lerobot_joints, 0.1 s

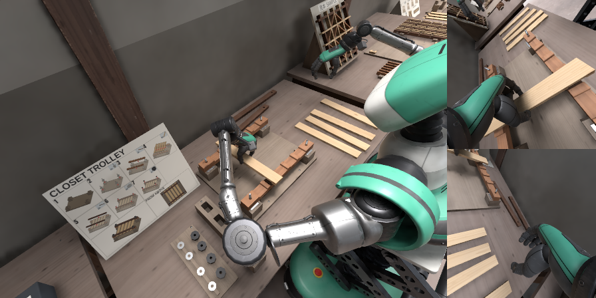R joints 109 86 -73 106 105 -74 -14, 507 -354 214, 0 1 -100, 82 58 0, 50, tips 15 15 124, 21 79 125, 4 79 125, -13 80 121, -27 81 110. L joints 95 61 -69 104 109 -81 -47, 498 192 121, 0 12 -99, -1 99 12, 22, tips 15 -21 124, 15 -72 125, 6 -45 63, -10 -43 56, -22 -42 51. Torso joints 139. Base. Camera 127 580 758, 54 -41 -73, -69 -72 -10
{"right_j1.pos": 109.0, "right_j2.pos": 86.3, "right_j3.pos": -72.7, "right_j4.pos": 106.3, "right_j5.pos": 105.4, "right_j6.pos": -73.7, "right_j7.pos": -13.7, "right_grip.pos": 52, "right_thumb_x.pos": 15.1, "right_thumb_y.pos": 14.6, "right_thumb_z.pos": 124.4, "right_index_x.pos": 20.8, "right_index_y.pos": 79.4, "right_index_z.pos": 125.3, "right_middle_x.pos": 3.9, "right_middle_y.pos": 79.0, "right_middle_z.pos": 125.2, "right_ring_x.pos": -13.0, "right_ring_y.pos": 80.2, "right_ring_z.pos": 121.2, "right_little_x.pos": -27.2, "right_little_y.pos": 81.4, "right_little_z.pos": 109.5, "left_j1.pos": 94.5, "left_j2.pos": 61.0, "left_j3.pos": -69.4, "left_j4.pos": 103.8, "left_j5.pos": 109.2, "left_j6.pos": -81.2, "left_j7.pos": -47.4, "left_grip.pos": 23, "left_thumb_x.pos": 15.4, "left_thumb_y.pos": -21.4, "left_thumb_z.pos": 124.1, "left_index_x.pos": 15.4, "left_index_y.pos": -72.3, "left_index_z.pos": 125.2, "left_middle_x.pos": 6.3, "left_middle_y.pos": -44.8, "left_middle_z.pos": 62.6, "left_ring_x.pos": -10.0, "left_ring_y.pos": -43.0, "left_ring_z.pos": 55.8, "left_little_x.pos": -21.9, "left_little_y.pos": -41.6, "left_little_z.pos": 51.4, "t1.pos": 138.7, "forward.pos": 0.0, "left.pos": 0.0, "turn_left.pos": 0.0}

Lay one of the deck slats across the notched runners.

{"right_j1.pos": 109.0, "right_j2.pos": 86.4, "right_j3.pos": -72.7, "right_j4.pos": 106.3, "right_j5.pos": 105.4, "right_j6.pos": -73.7, "right_j7.pos": -13.7, "right_grip.pos": 52, "right_thumb_x.pos": 15.1, "right_thumb_y.pos": 14.7, "right_thumb_z.pos": 124.4, "right_index_x.pos": 20.8, "right_index_y.pos": 79.5, "right_index_z.pos": 125.3, "right_middle_x.pos": 4.0, "right_middle_y.pos": 79.0, "right_middle_z.pos": 125.1, "right_ring_x.pos": -13.0, "right_ring_y.pos": 79.8, "right_ring_z.pos": 121.7, "right_little_x.pos": -27.2, "right_little_y.pos": 81.0, "right_little_z.pos": 109.5, "left_j1.pos": 94.1, "left_j2.pos": 61.0, "left_j3.pos": -69.6, "left_j4.pos": 103.7, "left_j5.pos": 108.5, "left_j6.pos": -80.9, "left_j7.pos": -47.9, "left_grip.pos": 7, "left_thumb_x.pos": 17.4, "left_thumb_y.pos": -44.1, "left_thumb_z.pos": 118.1, "left_index_x.pos": 18.4, "left_index_y.pos": -49.5, "left_index_z.pos": 119.2, "left_middle_x.pos": 6.3, "left_middle_y.pos": -44.9, "left_middle_z.pos": 62.5, "left_ring_x.pos": -10.1, "left_ring_y.pos": -43.3, "left_ring_z.pos": 55.6, "left_little_x.pos": -21.2, "left_little_y.pos": -40.8, "left_little_z.pos": 51.5, "t1.pos": 138.9, "forward.pos": 0.1, "left.pos": 0.0, "turn_left.pos": 0.0}
